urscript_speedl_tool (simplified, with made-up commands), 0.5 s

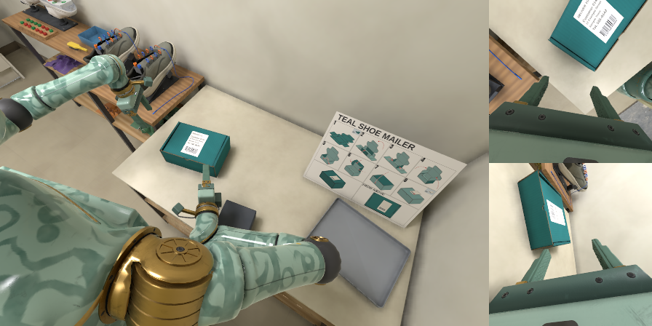R -121 661 345, -12 23 97, 8 -97 24, 80. L -370 629 589, 18 98 2, 2 1 -100, 80. Base. Camera 840, 1 85 52, 100 -1 0

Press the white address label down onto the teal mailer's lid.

right: speedl(in_tool([-0.001, 0.000, 0.000, 0.00, 0.00, 0.00]), a=5)
right: rq_move(71)
left: speedl(in_tool([-0.042, -0.022, -0.031, -0.01, 0.00, -0.13]), a=5)
left: rq_move(69)
set_base([0.000, 0.000, 0.000])
